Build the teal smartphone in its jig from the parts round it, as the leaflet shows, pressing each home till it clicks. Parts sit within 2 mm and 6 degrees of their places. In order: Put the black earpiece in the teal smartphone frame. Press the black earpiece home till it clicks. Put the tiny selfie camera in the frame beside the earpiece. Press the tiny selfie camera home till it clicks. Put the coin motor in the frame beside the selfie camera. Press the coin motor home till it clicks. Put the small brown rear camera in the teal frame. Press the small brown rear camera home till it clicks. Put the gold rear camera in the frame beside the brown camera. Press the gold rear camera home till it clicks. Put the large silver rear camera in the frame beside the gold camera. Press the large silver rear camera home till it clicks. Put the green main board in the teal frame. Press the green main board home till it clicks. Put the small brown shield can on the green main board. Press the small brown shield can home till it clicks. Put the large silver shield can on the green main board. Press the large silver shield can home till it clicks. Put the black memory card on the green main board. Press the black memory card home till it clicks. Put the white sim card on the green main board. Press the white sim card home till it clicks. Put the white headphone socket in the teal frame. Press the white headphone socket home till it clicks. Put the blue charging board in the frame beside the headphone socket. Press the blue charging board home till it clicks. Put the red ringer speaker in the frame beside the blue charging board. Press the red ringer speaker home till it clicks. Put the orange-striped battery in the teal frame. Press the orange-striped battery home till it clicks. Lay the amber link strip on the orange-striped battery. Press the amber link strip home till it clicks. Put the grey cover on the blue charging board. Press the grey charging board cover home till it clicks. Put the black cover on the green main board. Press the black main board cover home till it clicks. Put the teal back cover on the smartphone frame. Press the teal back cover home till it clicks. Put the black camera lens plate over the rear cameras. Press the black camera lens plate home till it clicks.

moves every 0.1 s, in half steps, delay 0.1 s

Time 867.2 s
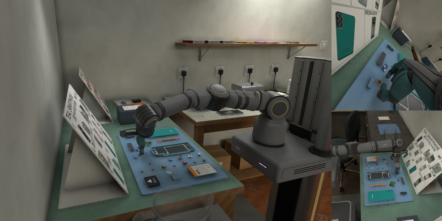C518 R478611459500600504485496599008t515525591i515554592m505537562e550559476

R496520501
R499516501499498501500
R501512501
hold
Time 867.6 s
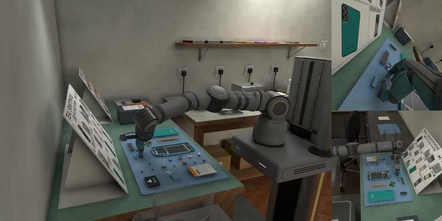C518 R478614459499600503484497599008t515525591i515554592m505537562e550561476

R500502500
hold
hold
hold
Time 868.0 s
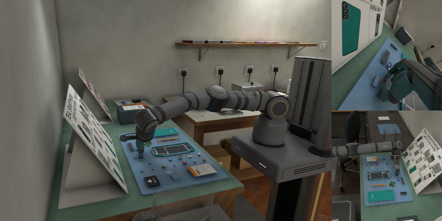C518 R478615459499600503483497599008t515525591i515554592m505537562e550561477

Rt500501499i500497500
Rt500503499i500495500
Rt500503500
Rt500503500i501495500
Rt500503500i501495500
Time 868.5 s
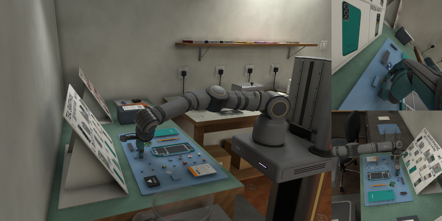C518 R478615459499600503483497599003t515527590i515549592m505537562e550561476

Ri501495500
Rt500500499i500498499
Rt500502498i500497497m500500498
Rm500500497
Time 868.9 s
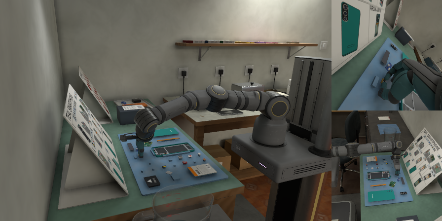C518 R478615459499600503483497599002t515527591i516548592m505537562e550561477

R501498501t501505498i501495498
R501494501500500497500m500500497
R500488503
R499482501m500500497
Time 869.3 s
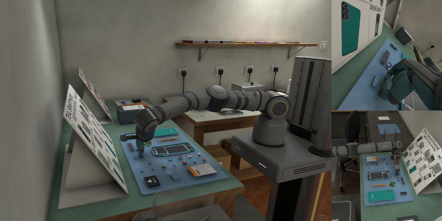C518 R478614459500600503483497599002t515527590i516547592m505537558e550561477

R500478500500500500500
R501478501500498500500
R504482501500488500500m500500498
R511486503500472500500
